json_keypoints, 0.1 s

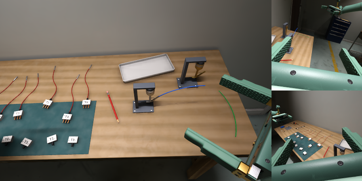R 313 -352 1216, 57 82 -7, 82 -57 6, 110. L 334 142 1161, 10 -99 -7, -99 -10 5, 110. Base. Camera 168 -257 1457, 58 10 -81, 8 -99 -6
{"right": {"points": [244.6, -450.1, 1224.2, 259.8, -315.0, 1212.2, 366.5, -388.9, 1219.8]}, "left": {"points": [322.1, 260.8, 1169.2, 268.9, 135.2, 1164.0, 398.1, 148.1, 1157.4]}, "base": [0.0, 0.0, 0.000]}

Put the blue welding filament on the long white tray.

{"right": {"points": [247.1, -449.7, 1224.0, 262.2, -314.6, 1211.9, 368.9, -388.4, 1219.4]}, "left": {"points": [324.5, 261.0, 1168.1, 271.4, 135.4, 1163.1, 400.6, 148.3, 1156.2]}, "base": [18.7, -0.2, 0.097]}
